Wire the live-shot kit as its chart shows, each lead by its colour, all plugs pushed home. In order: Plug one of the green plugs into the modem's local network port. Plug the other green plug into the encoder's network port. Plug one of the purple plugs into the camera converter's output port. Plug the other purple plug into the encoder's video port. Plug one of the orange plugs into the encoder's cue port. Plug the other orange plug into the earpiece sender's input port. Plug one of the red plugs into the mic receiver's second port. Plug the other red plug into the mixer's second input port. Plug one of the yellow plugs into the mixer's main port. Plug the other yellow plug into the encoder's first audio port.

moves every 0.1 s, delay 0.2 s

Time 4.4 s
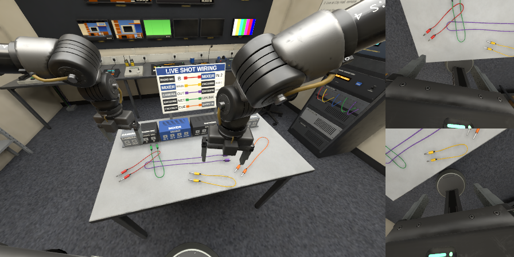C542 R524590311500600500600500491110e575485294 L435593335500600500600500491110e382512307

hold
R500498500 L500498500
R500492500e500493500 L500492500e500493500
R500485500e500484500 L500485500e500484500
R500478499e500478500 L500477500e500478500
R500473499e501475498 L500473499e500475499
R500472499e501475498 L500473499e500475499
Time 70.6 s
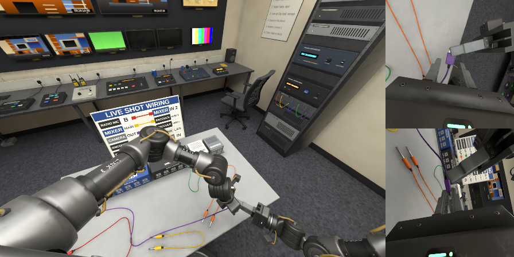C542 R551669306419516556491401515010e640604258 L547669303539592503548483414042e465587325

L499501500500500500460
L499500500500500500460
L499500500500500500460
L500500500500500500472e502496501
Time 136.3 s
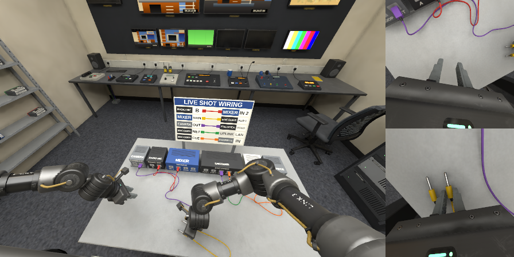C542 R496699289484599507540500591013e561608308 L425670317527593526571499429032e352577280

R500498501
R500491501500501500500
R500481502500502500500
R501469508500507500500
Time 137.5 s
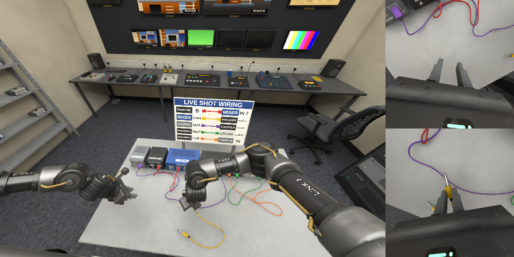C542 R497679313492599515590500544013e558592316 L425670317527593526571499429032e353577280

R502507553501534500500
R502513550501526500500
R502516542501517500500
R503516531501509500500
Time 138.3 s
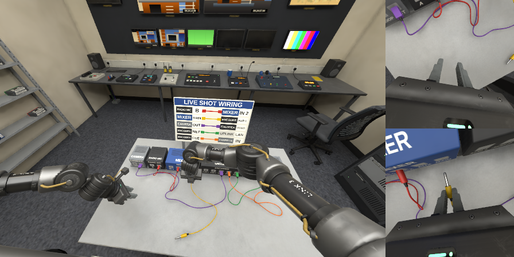C542 R498687343501599517600500491013e550594315 L425670317527593526571499429032e352577280

hold
hold
R501500503
R502501506
R502501507499500500500
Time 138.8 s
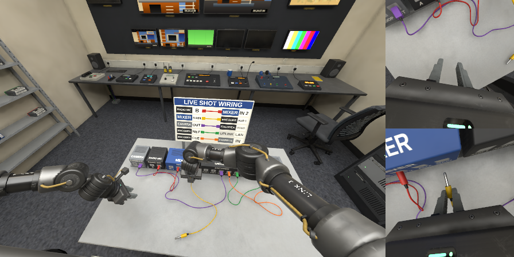C542 R498687344502599517600500491013e550594315 L425670317527593526571499429032e352577280

R501501507
R501500508
R501500508
R501500507
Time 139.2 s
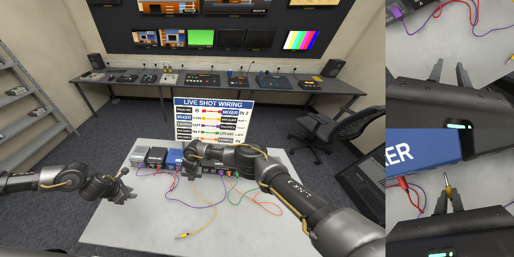C542 R499687347502599516600500491013e549593314 L425670317527593526571499429032e352577280

R501500507
R501499508
R501499508
hold
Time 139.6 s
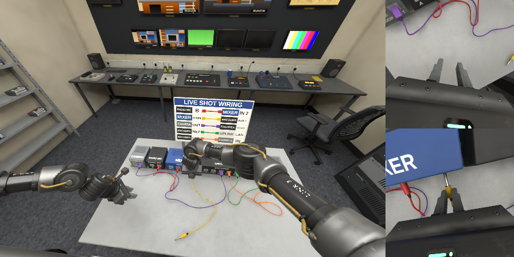C542 R499687349502599516600500491013e547593315 L425670317527593526571499429032e352577280

hold
R501500500
hold
hold
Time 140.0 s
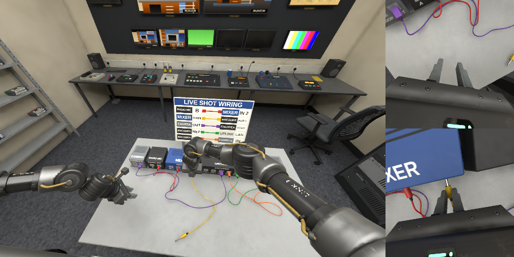C542 R499687351502599516600500491013e547592314 L425670317527593526571499429032e352577280

R501500504
R501500508
R501500511
R502501512
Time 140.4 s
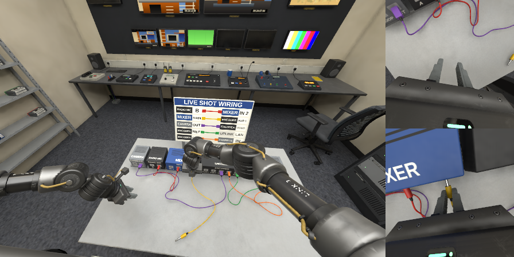C542 R499687353501599516600500491013e546592315 L425670317527593526571499429032e352577281

R502501512
R502501513
R502501515
R502500516
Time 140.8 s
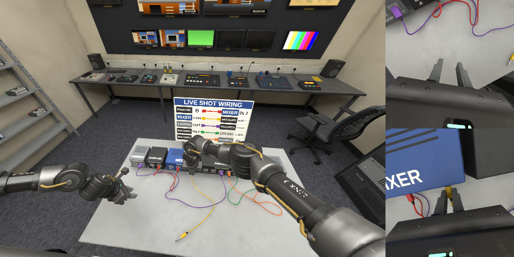C542 R499687355501599515600500491013e544592315 L425670317527593526571499429032e352577281

R502500511
hold
hold
R501500504
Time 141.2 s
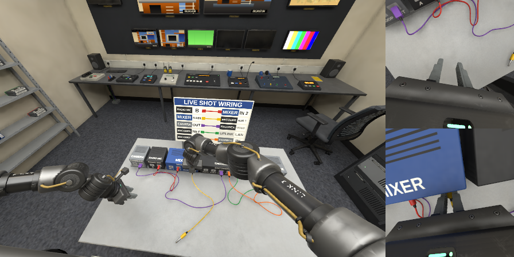C542 R500687357501599514600500491013e542591315 L425670317527593526571499429032e352577281

R501500501
R501500499
R501500498
hold
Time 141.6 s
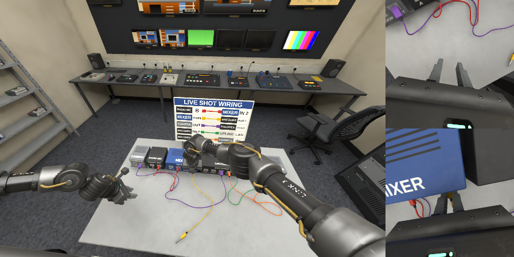C542 R500687356501599516600500491013e544592314 L425670317527593526571499429032e352577280

hold
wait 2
R501500498500501500519
hold
hold
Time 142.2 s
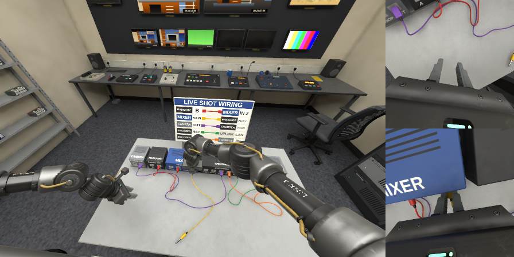C542 R500687356501599516600500491013e544592314 L425670317527593526571499429032e352577280

hold
hold
hold
R498495497500499500500
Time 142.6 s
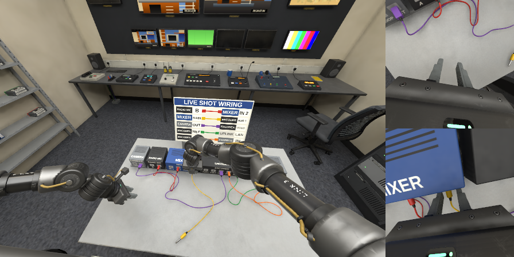C542 R500687356501599516600500490032e544592314 L425670317527593526571499429032e352577280

R498487491
R498478483500495500500
R498471473500490500500e522486510
R496471463500481500503e524485510
